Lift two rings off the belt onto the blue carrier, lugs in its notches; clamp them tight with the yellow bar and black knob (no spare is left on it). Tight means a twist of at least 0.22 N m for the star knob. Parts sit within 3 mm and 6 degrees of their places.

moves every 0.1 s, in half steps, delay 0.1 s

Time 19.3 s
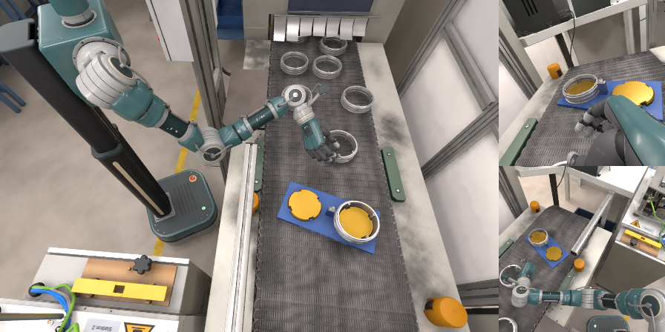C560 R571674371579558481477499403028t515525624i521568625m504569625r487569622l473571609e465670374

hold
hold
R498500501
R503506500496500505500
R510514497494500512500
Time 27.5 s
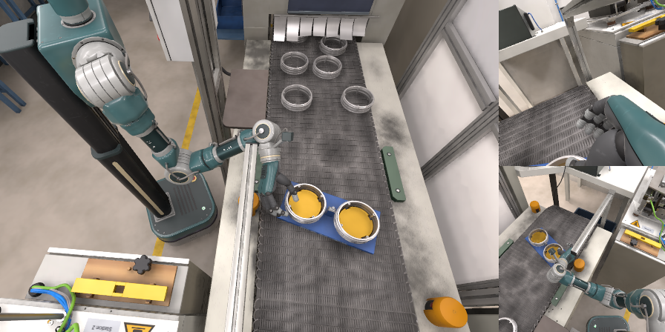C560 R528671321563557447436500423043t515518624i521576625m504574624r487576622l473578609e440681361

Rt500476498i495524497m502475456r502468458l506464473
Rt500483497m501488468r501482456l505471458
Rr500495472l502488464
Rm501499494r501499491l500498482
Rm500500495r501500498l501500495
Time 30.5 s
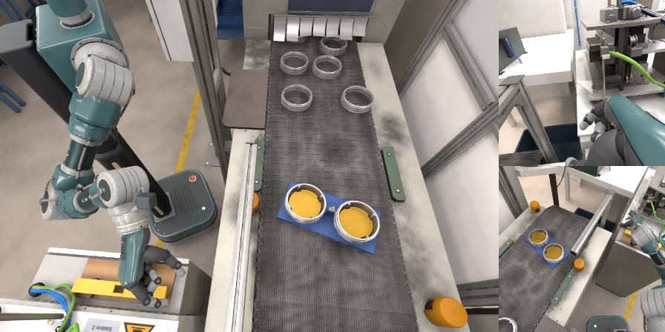C560 R458638265559574468460493409027t515518624i515576625m506543574r490540566l478539559e374654320

R388526502512470519500e476548584
R398534505510470513500e473536583
R408536505507472510500e472520572
R428532507506478508500e487518553
R450524508505484504500e498516534
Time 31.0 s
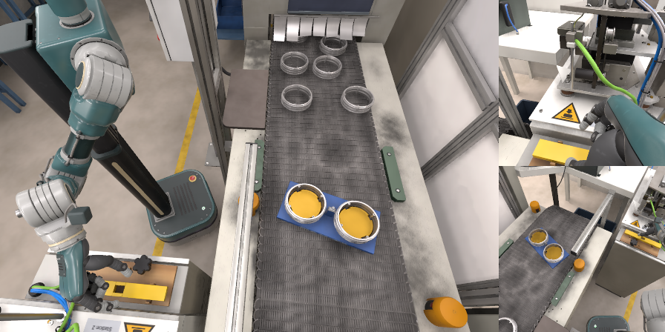C560 R431644265553584489484498401027t515518624i515576625m506543574r490540566l478539559e364660339

R476514505
hold
R500500503
hold
hold
hold
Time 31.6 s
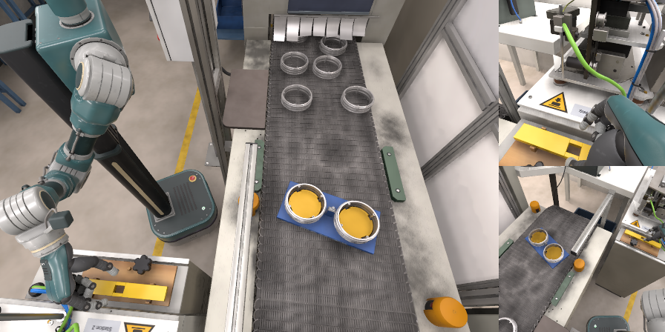C560 R424648266552585495491500400027t515518624i515576625m506543574r490540566l478539559e363662344

hold
R504500505
R505500506
R504500505
R502500503501498502500
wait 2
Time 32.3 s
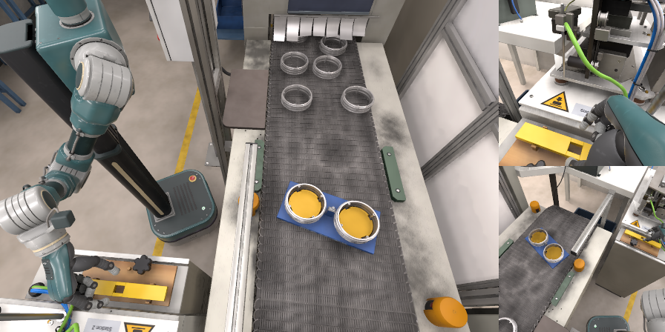C560 R424648266551586496491500400027t515518624i515576625m506543574r490540566l478539559e363662344

R504512502
R506526501497496500500
R507536502e526528521
R504534502e541536517
R502528503500500500500e541534514
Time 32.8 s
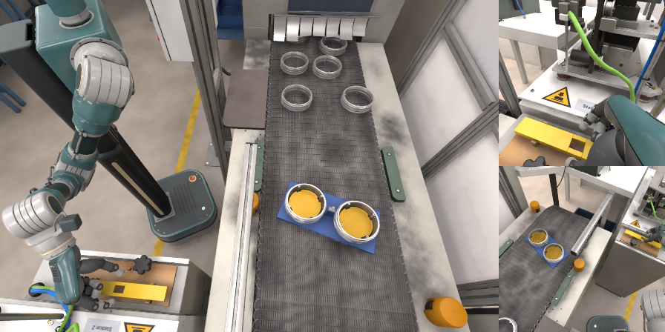C560 R425653266552586496493499400027t515518624i515576625m506543574r490540566l478539559e365665347

R501522502e531524511
R501514504e518512507
Re508504501
hold
Rt500503500i500497500
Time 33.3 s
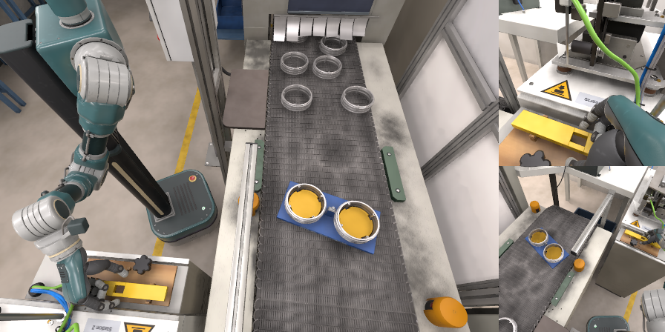C560 R425658266552586496493500400027t515518624i515576625m506543574r490540566l478539559e372670350

R501498502t500509500i500491500
Rt500512500i500488500
Rt500504499i500496499r500500499
Rt500507498i501492498m500500498r500500497l501500498
Rt501512497i502487496m500500497
Rt501513497i502486496m500500497r500500497l501500497
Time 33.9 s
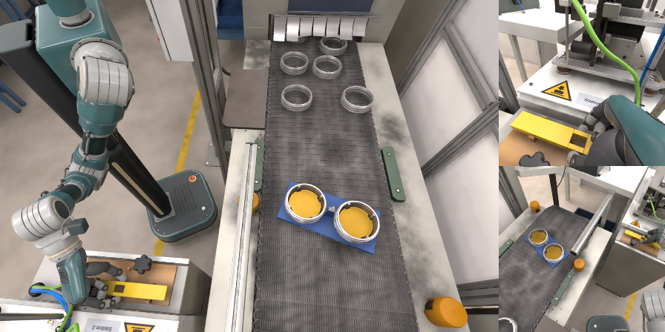C560 R425657266552586496493500400015t515526624i515569625m506543574r490540565l479539559e372670350

Rt501514497i502485496m500500497r500500497
Rt501514496i502485496m500500497r500500497l500500498
Rm500500497r500500497l500500498
Rm500500497r500500497l500500498
Rm500500497l500501498
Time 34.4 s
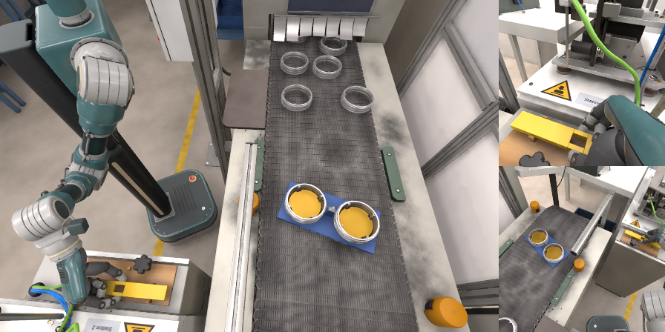C560 R425658266552586496493500400013t515528624i516568625m506543568r491540560l479540555e372670350

R502486503m500500497r500501498l500501498
R505464504
R526446508501502502500m500501498r499501498l500501498
R558442516502502506500
R591450524502504506500
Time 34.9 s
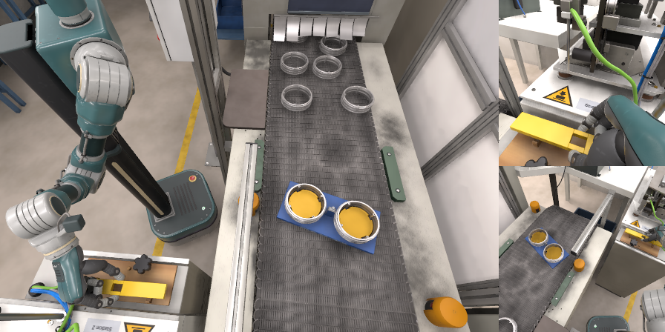C560 R427652266551586496493500400013t515528624i516568625m506544564r490541557l479541552e371668345

R609462530502506506500t502514496m500501499r500502499
R615470533502506503500
R614476534503506500500e544468419
R613486537502508496500e545470430
R610498539502508493500e558484448
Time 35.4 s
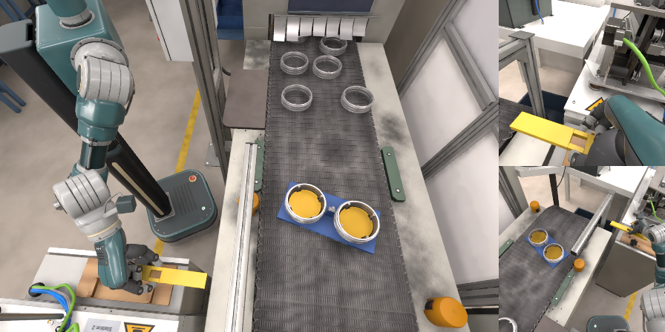C560 R453643272548588496488502401014t515528624i516568625m506545563r490543556l478541551e382663324

R610510545500508487500e569506472
R606524550499508483500e560520497
R596542553498508474500e539536525
R582558558496508468500e515550556
R564574564493510465500e488558587
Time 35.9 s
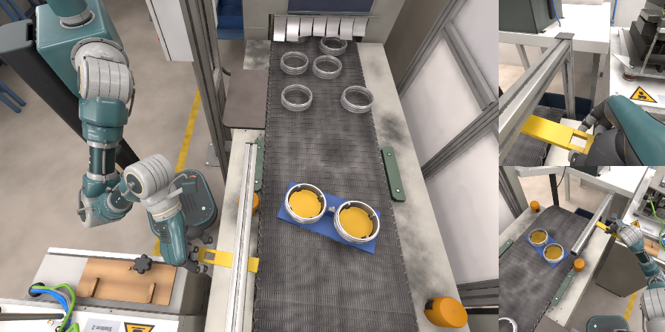C560 R480647283558581492481504402014t515528624i516568625m506545563r490543556l478541551e396664319

R547580572489508463500e463552606
R532578581482508463500e439530592
R522570594476506468500e433506561
R517550608471506479500e460496523
R520522618468506491500e512498489
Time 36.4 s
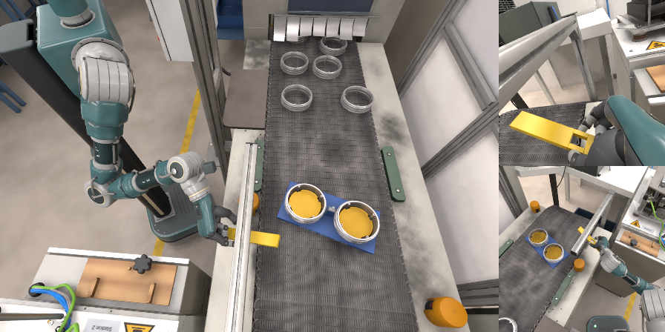C560 R493665301578558478474498403014t515528624i516568625m506545563r490543556l478541551e386674339

R531494617467506503500e569516482
R550476608469508516500e619536507
R572470591478510524500e648552556
R595470571491510527500e663544585
R611480546503508528500e664526586
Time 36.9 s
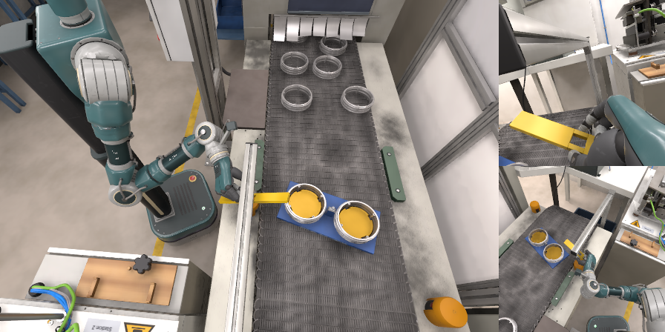C560 R503664327574554459469473409014t515528624i516568625m506545563r490543556l478541551e405680343

R619490520512508526500e655504581
R618502500520508523500e641488573
R614508488523508517500t503514496
R613514480528506514500
R611520471530506513500
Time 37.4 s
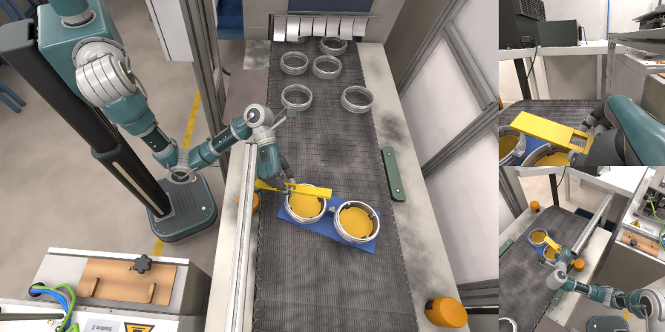C560 R532663331557572460467476409014t515528624i516567625m506545563r490543556l478541551e443681362

R604522468530506510500
R593522467529506508500
R574520471525506506500
R553514477520504503500
R530508487
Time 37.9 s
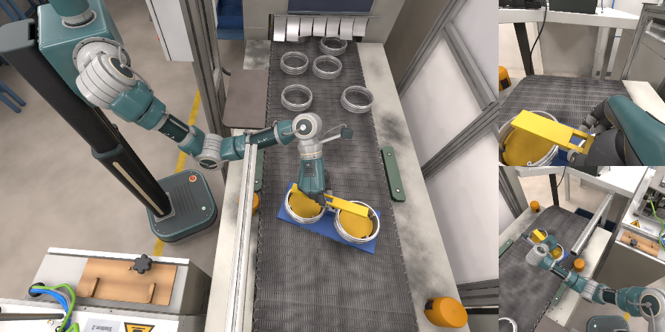C560 R558670324548584476463495407014t517528624i516567625m506545563r490543556l478541551e468667366

R510502493504500499500
hold
hold
hold
hold
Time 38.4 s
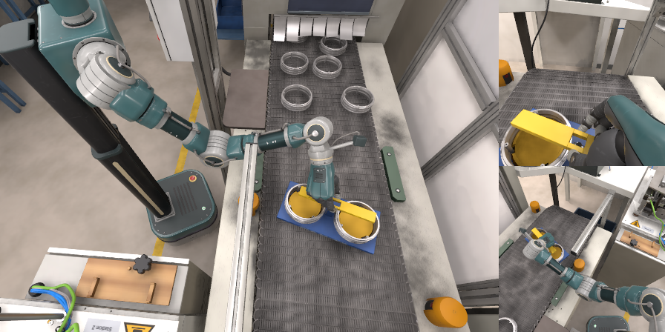C560 R562671322548586481462500407014t517528624i516567625m506545563r490543556l478541551e472664366

hold
R496496501
R494496499
hold
R494498499
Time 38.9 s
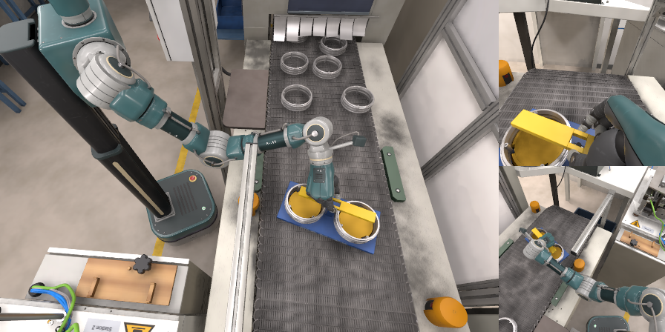C560 R562671322548586481462500407014t517528624i516567625m506545563r490543556l478541551e472664366

hold
hold
R494510499
R493522498501498502500
R493528498
R494520499t500514496
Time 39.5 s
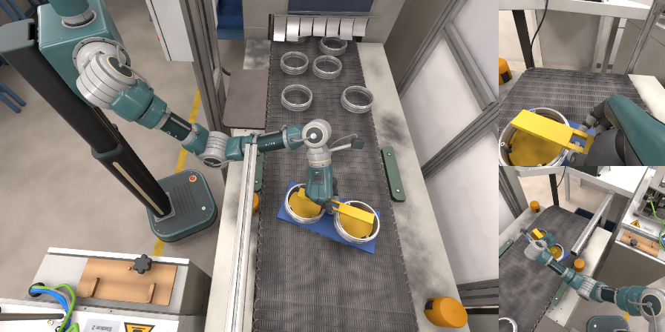C560 R561674321547586481463500407014t517528624i516567625m506545563r490543556l478541551e470665366

R496518501
R496516501
R496516501e496502491
R496514501
R496510501
